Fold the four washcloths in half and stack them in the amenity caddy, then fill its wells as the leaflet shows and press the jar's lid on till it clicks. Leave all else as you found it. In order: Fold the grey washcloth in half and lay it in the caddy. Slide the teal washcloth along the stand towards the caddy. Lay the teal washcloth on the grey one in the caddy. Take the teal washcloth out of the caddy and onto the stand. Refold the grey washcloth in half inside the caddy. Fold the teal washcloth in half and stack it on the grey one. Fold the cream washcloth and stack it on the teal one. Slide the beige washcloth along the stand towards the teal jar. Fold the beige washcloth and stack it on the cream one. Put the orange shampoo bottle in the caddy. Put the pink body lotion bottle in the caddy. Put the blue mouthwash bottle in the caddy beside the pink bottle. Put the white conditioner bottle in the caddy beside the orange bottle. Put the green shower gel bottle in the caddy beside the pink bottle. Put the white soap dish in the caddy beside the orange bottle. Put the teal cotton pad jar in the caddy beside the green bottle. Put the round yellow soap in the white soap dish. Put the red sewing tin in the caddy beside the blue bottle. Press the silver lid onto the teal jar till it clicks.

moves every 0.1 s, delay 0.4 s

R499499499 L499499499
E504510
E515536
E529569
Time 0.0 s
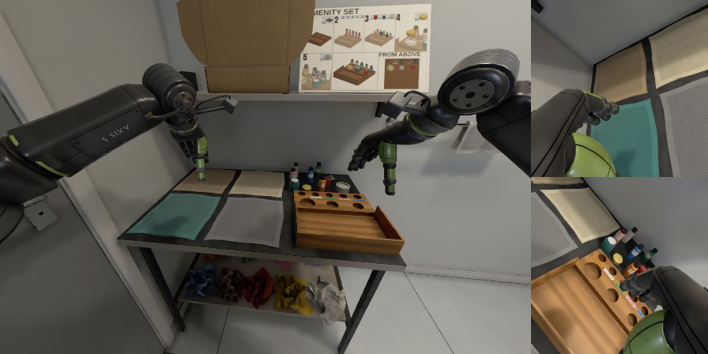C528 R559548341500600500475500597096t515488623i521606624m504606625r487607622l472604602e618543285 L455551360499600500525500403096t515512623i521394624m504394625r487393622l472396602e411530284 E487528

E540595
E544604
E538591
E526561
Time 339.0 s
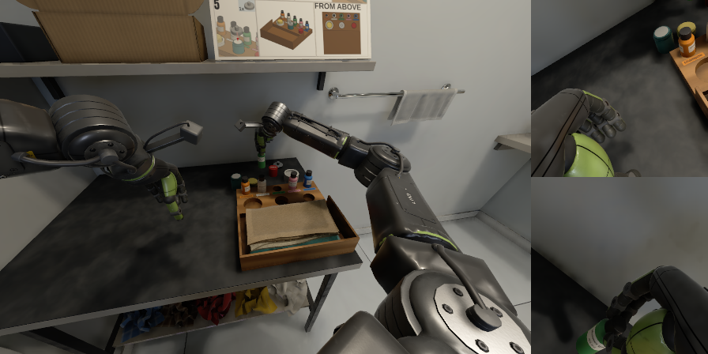C535 R494578404495598519473480594013t515532624i524560626m506561625r490542556l478542551e570555336 L451570321514599490533486407046t515484624i521423625m504422625r487422622l472420609e404506242 E467535

R514498472499497500500
R515498472500498500500
R514499472500498500500
R511502474499498500500
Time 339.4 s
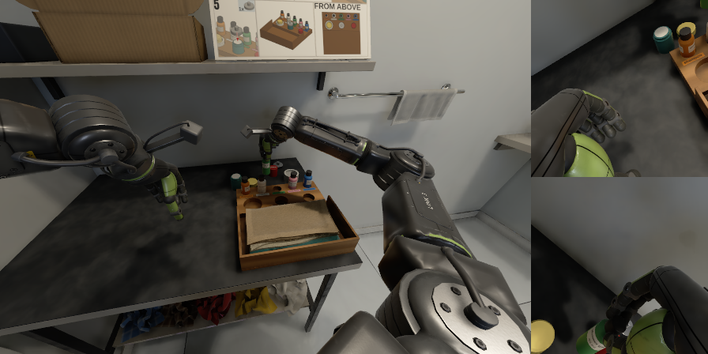C535 R500578392495598519471480594013t515532624i524560626m506561625r490542556l478542551e580555331 L451570321514599490533486407046t515484624i521423625m504422625r487422622l472420609e404506242 E467535

R509503478499498500500
R506503483
R503502488
R501501493
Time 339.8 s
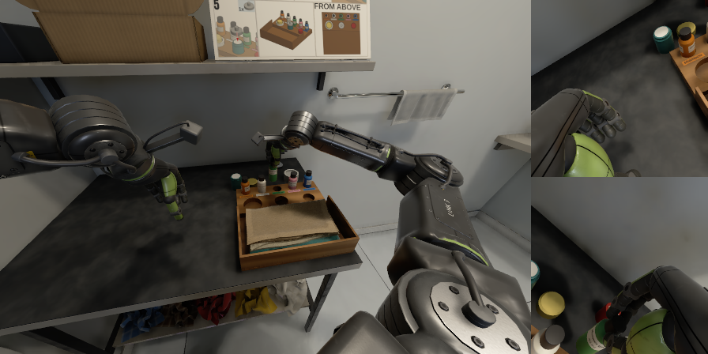C535 R506578381494598519467480592013t515532624i524560626m506561625r490542556l478542551e589555326 L451570321514599490533486407046t515484624i521423625m504422625r487422622l472420609e403506242 E467535

hold
hold
hold
hold
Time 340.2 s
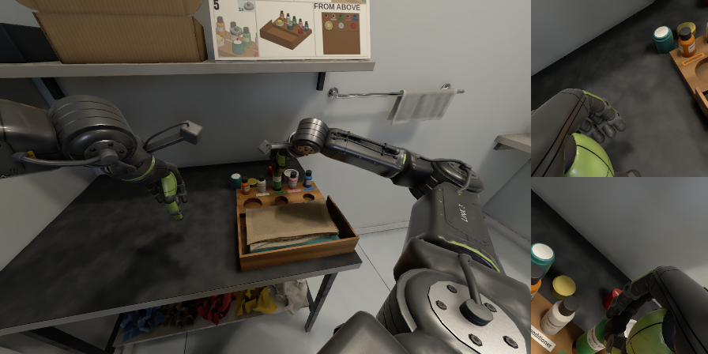C535 R508580374493598518466481592013t515532624i524560626m506561625r490542556l478542551e592555323 L450570321514599490533486407046t515484624i521423625m504422625r487422622l472420609e403506242 E467535

R500499499
hold
R500500499
R500502499
R500503499
R499502498
R499501498
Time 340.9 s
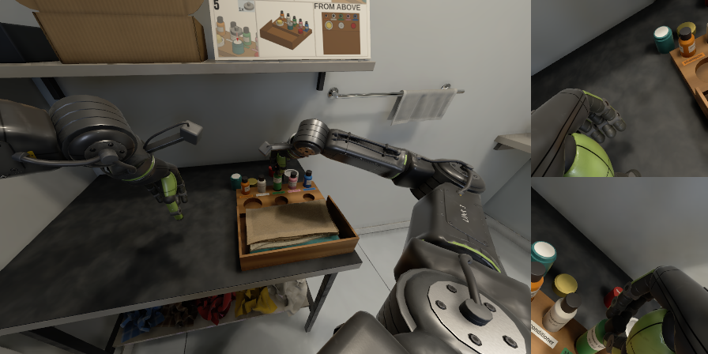C535 R508581374494598518466481592013t515532624i524560626m506561625r490542556l478542551e592555323 L450570321514599490533486407046t515484624i521423625m504422625r487422622l472420609e403506242 E467535

hold
R500500499
hold
hold
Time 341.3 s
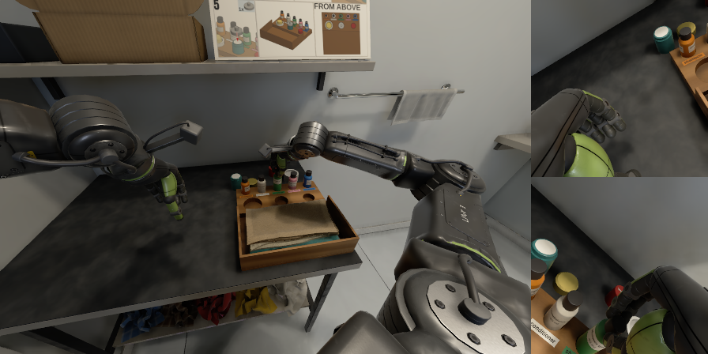C535 R508582374494598518466481592013t515532624i524560626m506561625r490542556l478542551e592556323 L450570321514599490533486407046t515484624i521423625m504422625r487422622l472420609e403506242 E467535

R500500499
R500503499
R500504498
R500504498
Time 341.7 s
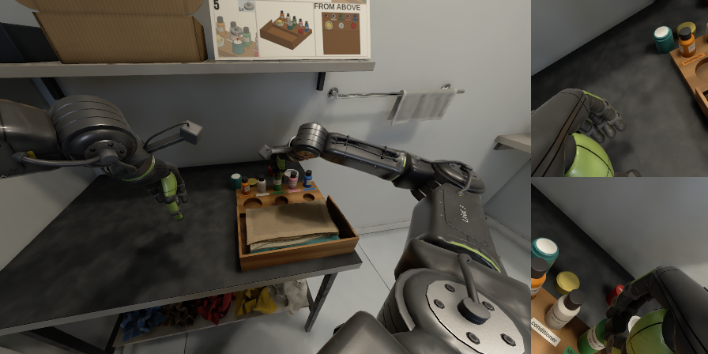C535 R508583374494598518466481592013t515532624i524560626m506561625r490542556l478542551e592556323 L450570321514599490533486407046t515484624i521423625m504422625r487422622l472420609e404506242 E467535

R500503499
R499502499
Rt503514496m500494498r500501500
hold
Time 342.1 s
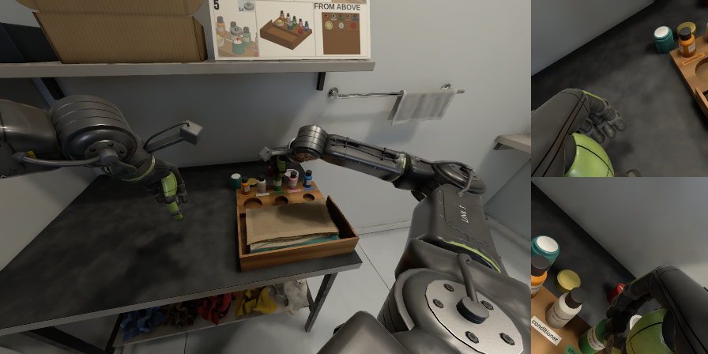C535 R508584374493598518466481592013t515532624i524560626m506561625r490542556l478542551e593556323 L450570321514599490533486407046t515484624i521423625m504422625r487422622l472420609e403506242 E467535

hold
Rt501507498i499496499m500497499
Rt499500500i500499500m499500500r500499500
Rt499498500i500502500m500502500
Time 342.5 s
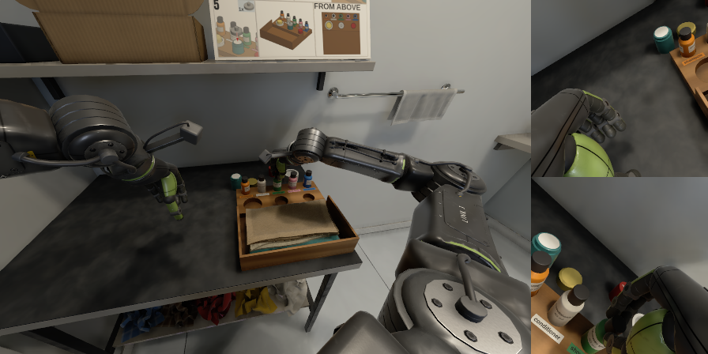C535 R508586374494598518466481592013t515532624i524560626m506561625r490543556l478542551e593556323 L450570321514599490533486407046t515484624i521423625m504422625r487422622l472420609e403506242 E467535

Rt500496500i500504500m500505500
R500499499t500492500i500511500m500509500r500499502l500499501
Rm500508500l501498505
Rt500496500i500506500r500499506l500499504
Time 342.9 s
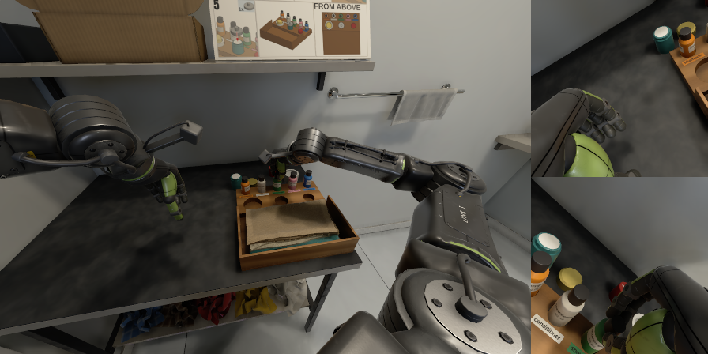C535 R508586374493598518466481592015t515530624i524560626m506561625r490542556l478542551e593557323 L450570321514599490533486407046t515484624i521423625m504422625r487422622l472420609e403506242 E467535

Rr500499504l501498504
Rl500499504
Rr500500502l501499504
Rr500500502
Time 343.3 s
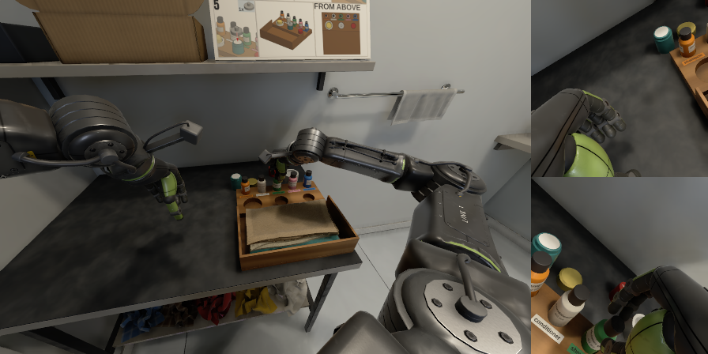C535 R508586374493598518466481592032t515523624i524570626m506570625r490541558l479540553e593557323 L450570321514599490533486407046t515484624i521423625m504422625r487422622l472420609e403506242 E467535

hold
Rr500500502l500500501
Rr500500502
R500496498
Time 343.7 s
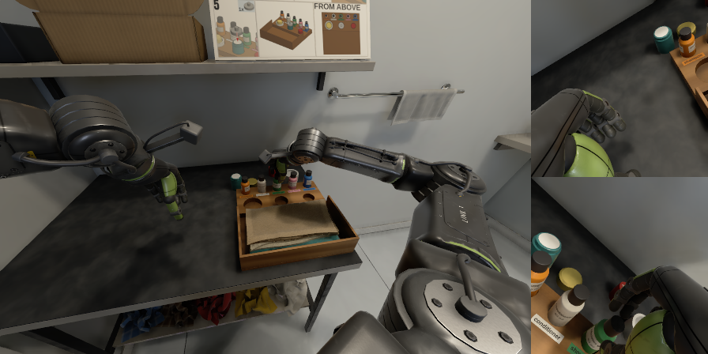C535 R508586374493598518466481592033t515523624i524571626m506571625r490540563l479539558e593557323 L450570321514599490533486407046t515484624i521423625m504422625r487422622l472420609e403506242 E467535

R500493498
R500490499r500500501
R499487499e499494501 Le501500501
R499486498
R500486499
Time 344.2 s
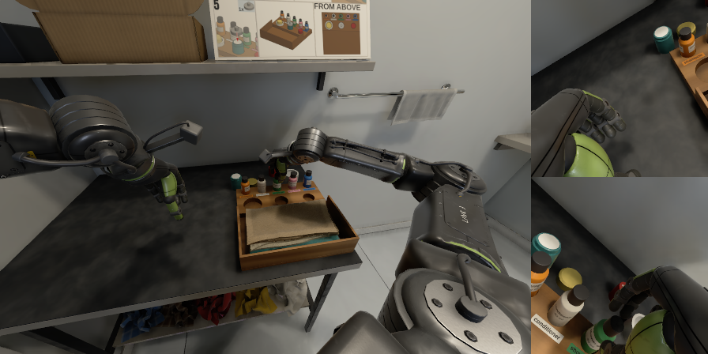C535 R508585374493598518466481592033t515523624i524571626m506571625r490540565l479539560e593556323 L450570321514599490533486407046t515484624i521423625m504422625r487422622l472420609e404506242 E467535

R500491499
R500495499
hold
hold
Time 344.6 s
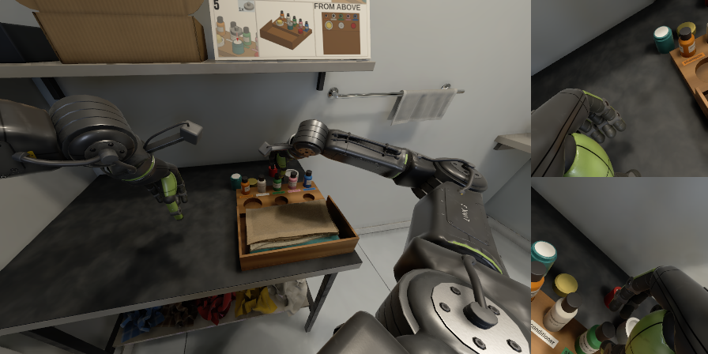C535 R508580374493598518466481592033t515523624i524571626m506571625r490540566l479539560e592554323 L450570321514599490533486407046t515484624i521423625m504422625r487422622l472420609e404506242 E467535

hold
R503499504t500495500i499505500m500505500
R507499511499500500500
R511499518497500500500t500487500i500513500m500513500
R513498522497500499500t500496500i500504500m500504500
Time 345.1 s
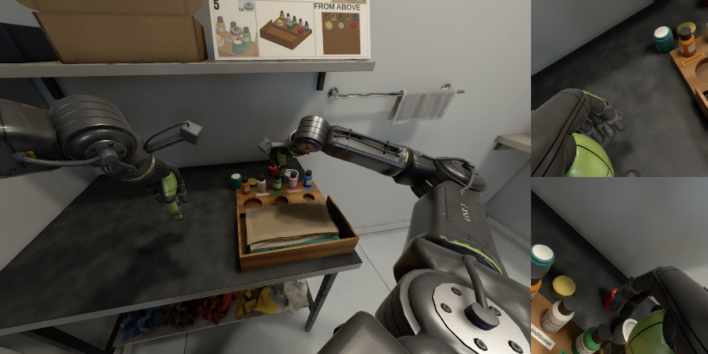C535 R508579374494598518466481592033t515523624i524571626m506571625r490540566l479539560e592554323 L450570321514599490533486407046t515484624i521423625m504422625r487422622l472420609e404506242 E467535

R514498523497501499500t500487500i500513500m500513500
R514499523496501499500t500496500i500503500m500503500
R514500523496501499500t500491500i500508499m500509500
R514502523496501498500i500504499m500504500
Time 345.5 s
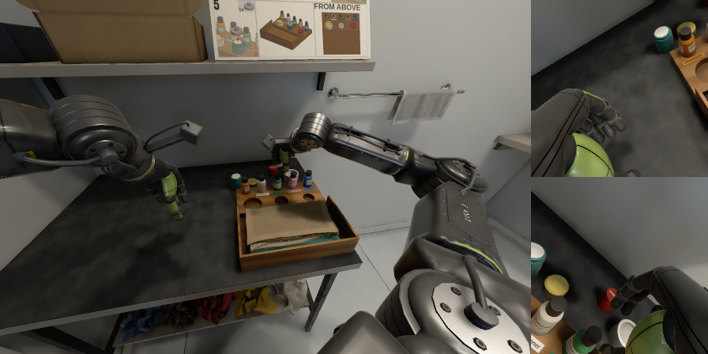C535 R512579380494599515466484593049t515515625i524579626m506579625r490540566l479539560e592554323 L450570321514599490533486407046t515484624i521423625m504422625r487422622l472420609e403506242 E467535

R514507523495501498500
R514512521494501498500
R510515515496501498500
R507518509498501499500
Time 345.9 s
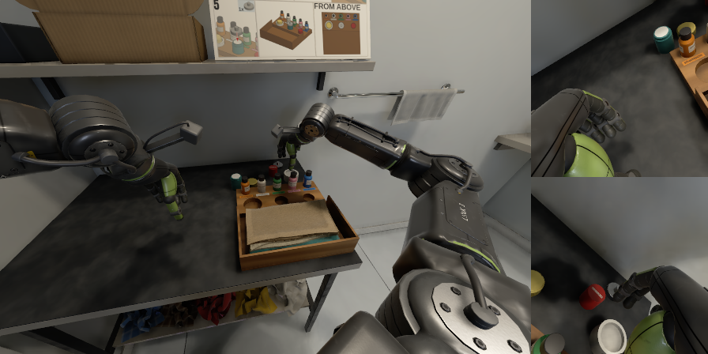C535 R518579391496599509467490594065t515507625i524587626m506587625r490540566l479539560e590554325 L450570321514599490533486407046t515484624i521423625m504422625r487422622l472420609e403506242 E467535

R504519504499500499500
R502519502
R500516500
R500512499
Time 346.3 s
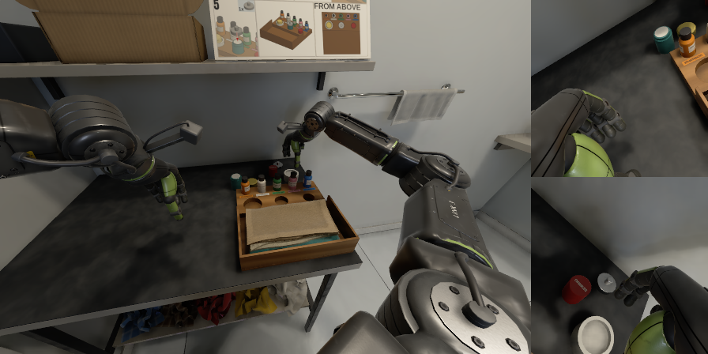C535 R523585399499600502468498595070t515504625i524590625m506589625r490540566l479539560e588556326 L450570321514599490533486407046t515484624i521423625m504422625r487422622l472420609e403506242 E467535

R500506499
hold
hold
R500500499499501500500
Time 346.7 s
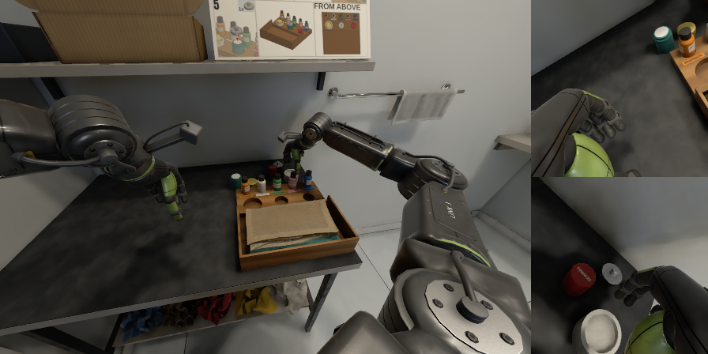C535 R523593400499600501468499595070t515504625i524590625m506589625r490540566l479539560e588558326 L450570321514599490533486407046t515484624i521423625m504422625r487422622l472420609e403506242 E467535

R500503499
R500506499
R500508499
R500508499
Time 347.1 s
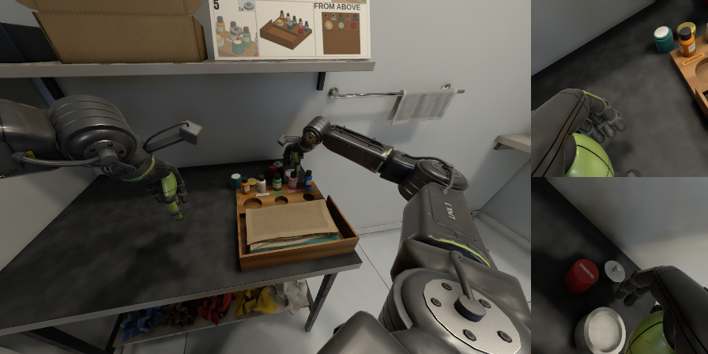C535 R524595400499600500468499595070t515504625i524590625m506589625r490540566l479539560e588558326 L450570321514599490533486407046t515484624i521423625m504422625r487422622l472420609e403506242 E467535

R499507499
R499505499
R499503499
R500501499
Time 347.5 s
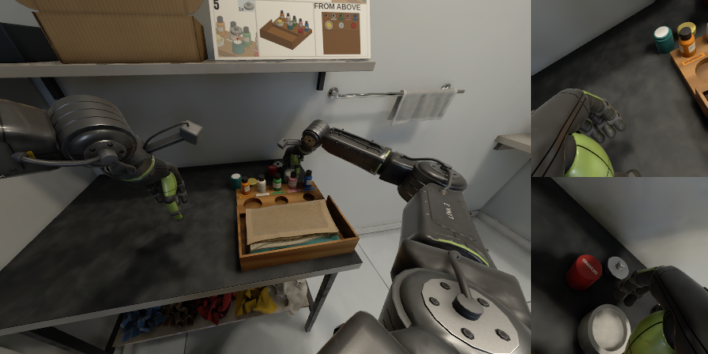C535 R524599400499600500469500595070t515504625i524590625m506589625r490540566l479539560e588559326 L450570321514599490533486407046t515484624i521423625m504422625r487422622l472420609e403506242 E467535

hold
hold
Rt500505500i500494500m500495500
hold
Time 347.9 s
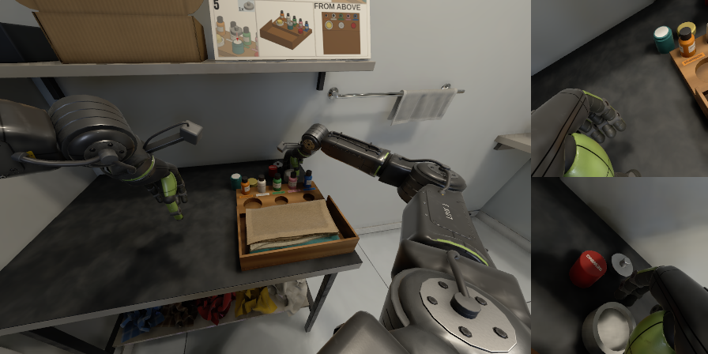C535 R524601400499600500469500595070t515504625i524590625m506589625r490540566l479539560e588559326 L450570321514599490533486407046t515484624i521423625m504422625r487422622l472420609e403506242 E467535

Ri500494500m500495500
Rt500504500i500494500m500495500
Rt500504500i500495500m500495500
Ri500495500m500495500
Rt500499500i500500501m500495500
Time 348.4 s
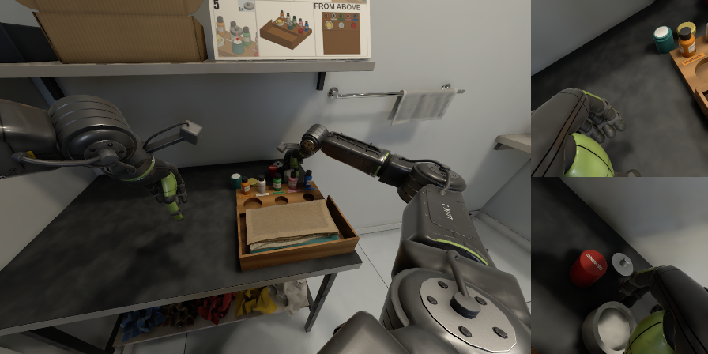C535 R524601400499600500469500595062t515508625i524584625m506585625r490540566l479539560e588559326 L450570321514599490533486407046t515484624i521423625m504422625r487422622l472420609e403506242 E467535

Rt500500499m500499500
Rt500508500i500496500m500497499r500500499l500500499
Rt501518499i499492499m500494498r500500497l501500497
Rt501522497i499489498m500491497
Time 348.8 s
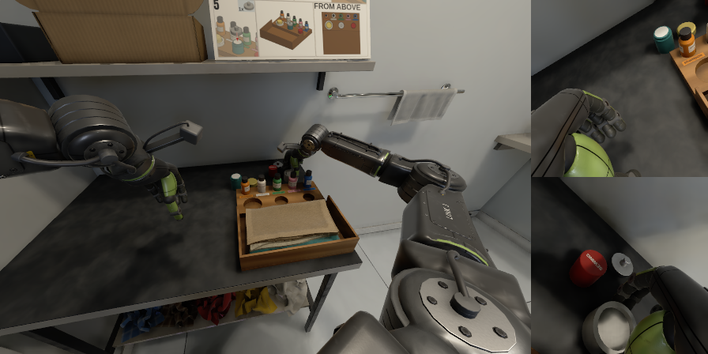C535 R524601400499600500469500595057t515509624i524581626m506580626r490540566l479539560e588559326 L450570321514599490533486407046t515484624i521423625m504422625r487422622l472420609e403506242 E467535

Rm500491498r500500497
Rt502522497i499488498m500489498r500500497l501500497
hold
Rr500500497
Rr499500497l500500498
hold
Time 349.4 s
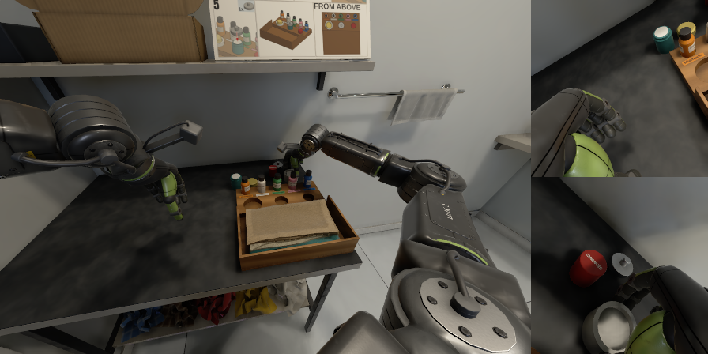C535 R524601400499600500469500595053t515511624i524579625m506579625r491540563l479539557e588559326 L450570321514599490533486407046t515484624i521423625m504422625r487422622l472420609e403506242 E467535

R500497499
R500490499r500501498l500501499e501494500
R499481499
R499472498
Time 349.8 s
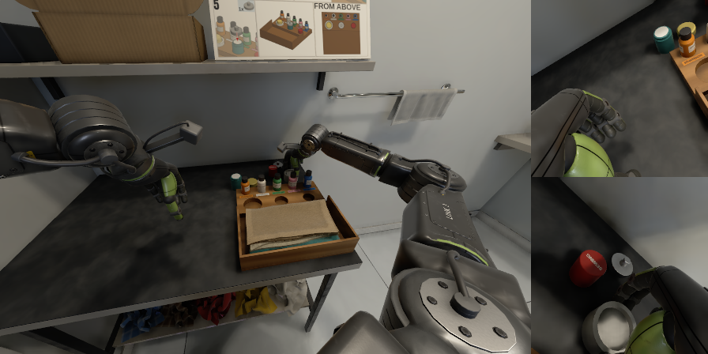C535 R524601400499600500469500595053t515511624i524579625m506579625r490540559l479539554e588559326 L450570321514599490533486407046t515484624i521423625m504422625r487422622l472420609e403506242 E467535

R499466498r500501499l500501499
R499462498
R498463496
R496468490t501522497r500501499l500501499
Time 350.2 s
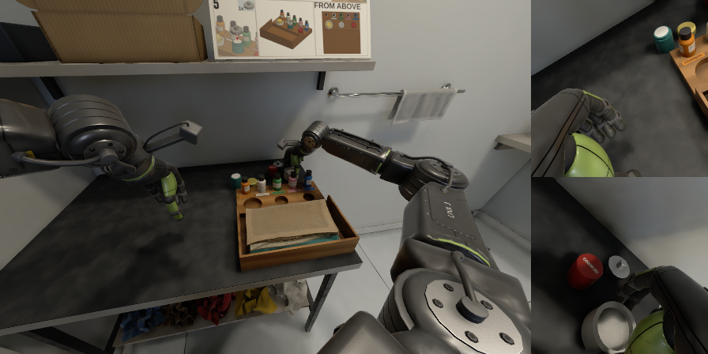C535 R524596400499600500469500595053t515511624i524579625m506579625r490541557l479540552e588557326 L450570321514599490533486407046t515484624i521423625m504422625r487422622l472420609e403506242 E467535

R494473484
R491483475501497500500
R489491467500495500500
R489496466500493500500
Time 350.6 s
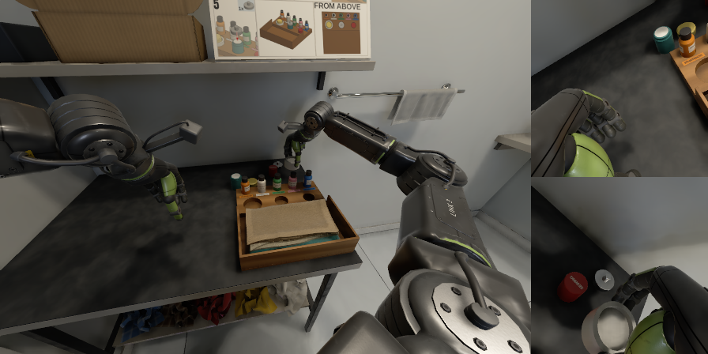C535 R523581399499600500469500595053t515511624i524579625m506579625r490541557l478541551e586553327 L450570321514599490533486407046t515484624i521423625m504422625r487422622l472420609e403506242 E467535

R490497469500491501500
R490497471500488501500
R491498473499485500500
R491498475499483500500
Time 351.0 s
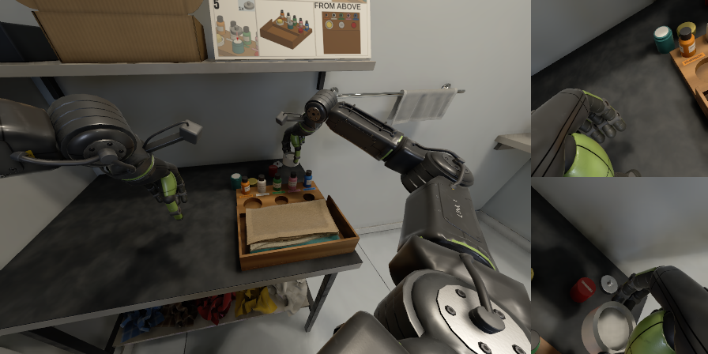C535 R520575388499600501464499593053t515511624i524579625m506579625r490542556l478542551e589553325 L450570321514599490533486407046t515484624i521423625m504422625r487422622l472420609e403506242 E467535

R491498476500481500500
R490498479500481500500
R489498483500482500500
R487498486500483500500
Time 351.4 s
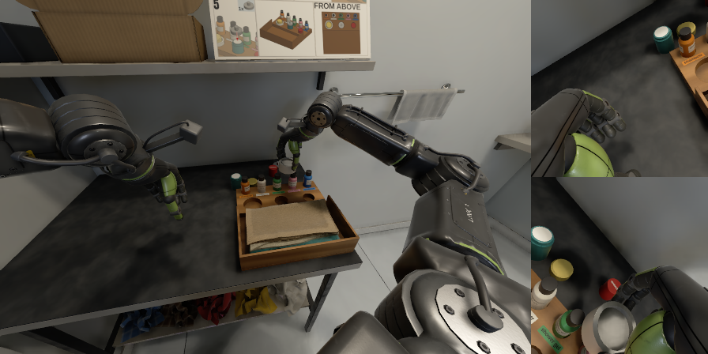C535 R516575376499600500447499585053t515511624i524579625m506579625r490542556l478542551e593553322 L450570321514599490533486407046t515484624i521423625m504422625r487422622l472420609e403506242 E467535

R487499487500483500500
R487499488500484500500
R487499489500484500500e495498503
R487499490500484501500e495497504
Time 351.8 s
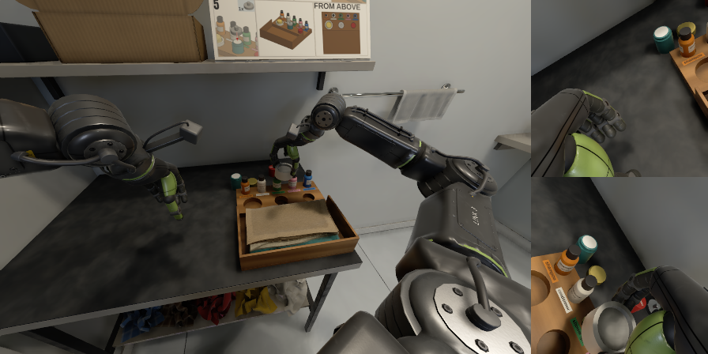C535 R512575368499600500425499567053t515511624i524579625m506579625r490542556l478542551e594553322 L450570321514599490533486407046t515484624i521423625m504422625r487422622l472420609e403506242 E467535

R488499490500484501500
R488500490500484500500
R487500491500483500500
R488501491500484500500
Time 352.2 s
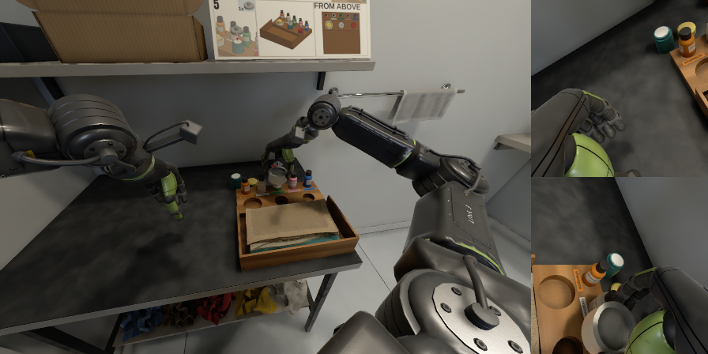C535 R506576364499600500411499546053t515511624i524579625m506579625r490542556l478542551e592553323 L450570321514599490533486407046t515484624i521423625m504422625r487422622l472420609e403506242 E467535

R488501491500484500500
R489501492500484500500
R488501493500484500500
R487503494500483500500
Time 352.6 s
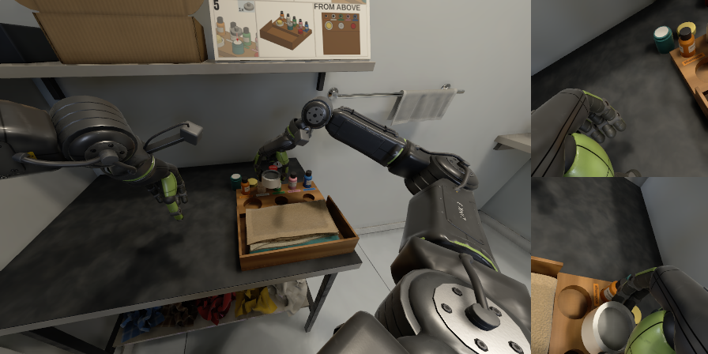C535 R501576360499600500403499523053t515511624i524579625m506579625r490542556l478542551e588554326 L450570321514599490533486407046t515484624i521423625m504422625r487422622l472420609e403506242 E467535

R486505495500482500500
R486507496500483500500
R487509497500483500500
R488512497501485500500
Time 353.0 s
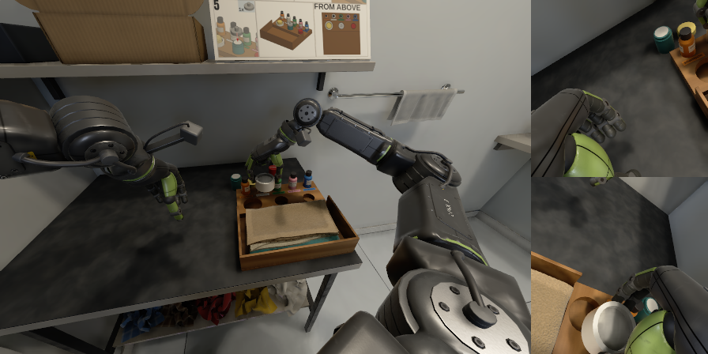C535 R496578357499600499400499499053t515511624i524579625m506579625r490542556l478542551e582555330 L451570321514599490533486407046t515484624i521423625m504422625r487422622l472420609e404506242 E467535

R489516497501488500500e488502506
R492521497500492500500e493504503
R495522498500495500500
R498519498
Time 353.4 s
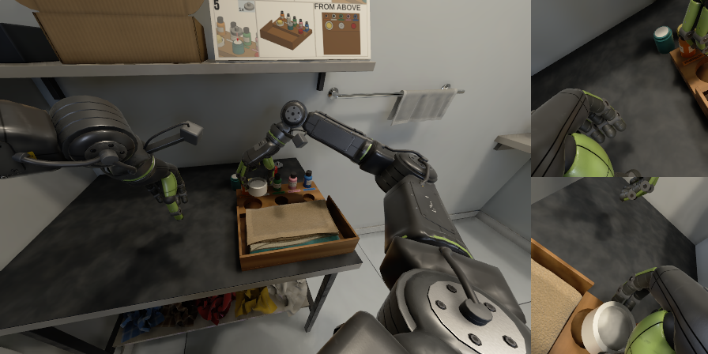C535 R491582356499600499404499473053t515511624i524579625m506579625r490542556l478542551e575558334 L451570321514599490533486407046t515484624i521423625m504422625r487422622l472420609e404506242 E467535

R499513499
R500506499
hold
hold
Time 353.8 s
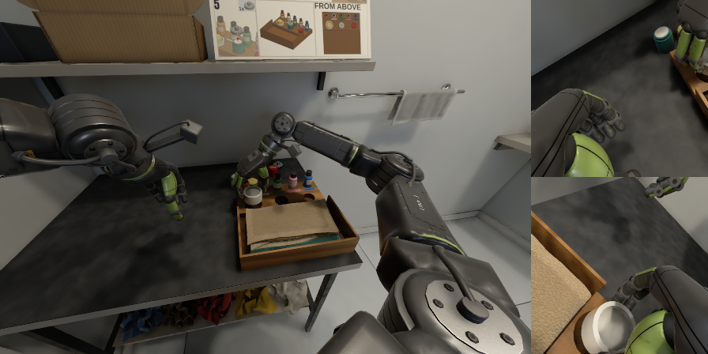C535 R487591355499600499407499462053t515511624i524579625m506579625r490542556l478542551e573560334 L451570321514599490533486407046t515484624i521423625m504422625r487422622l472420609e404506242 E467535

hold
R499498498
R499498497
hold
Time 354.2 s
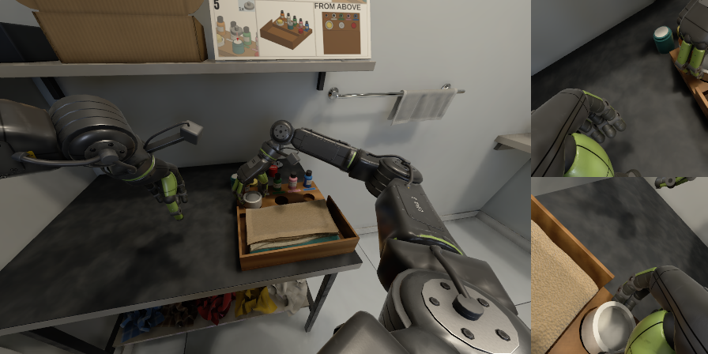C535 R487594355499600499407499462053t515511624i524579625m506579625r490542556l478542551e573561334 L451570321514599490533486407046t515484624i521423625m504422625r487422622l472420609e404506242 E467535

hold
R500500499
R500502499
R500502499
R500501499
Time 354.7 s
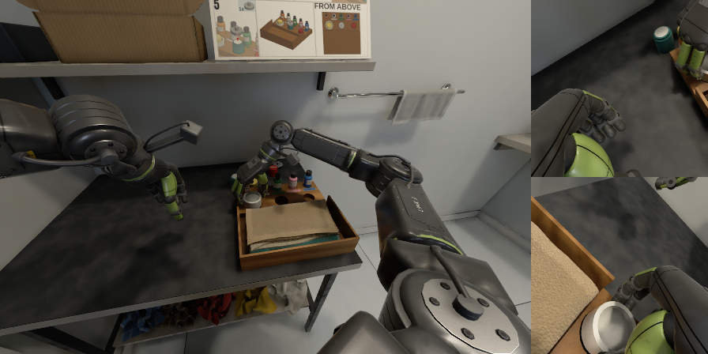C535 R487594355499600499407499463053t515511624i524579625m506579625r490542556l478542551e574561334 L451570321514599490533486407046t515484624i521423625m504422625r487422622l472420609e404506242 E467535

R500500499
hold
hold
R500501498
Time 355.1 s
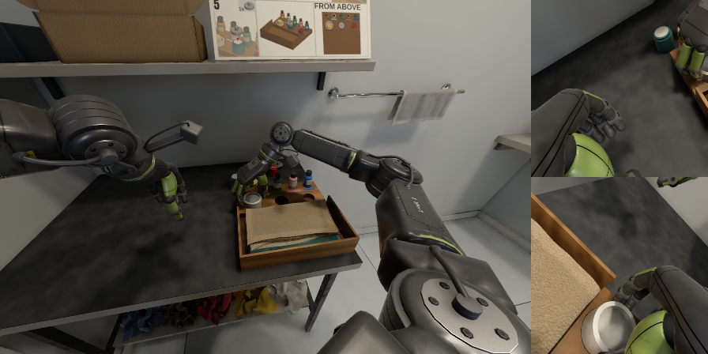C535 R487595355499600499407499463053t515511624i524579625m506579625r490542556l478542551e574561334 L451570321514599490533486407046t515484624i521423625m504422625r487422622l472420609e404506242 E467535

R500503498
R500504499
R500503499
R499502499
R499501499
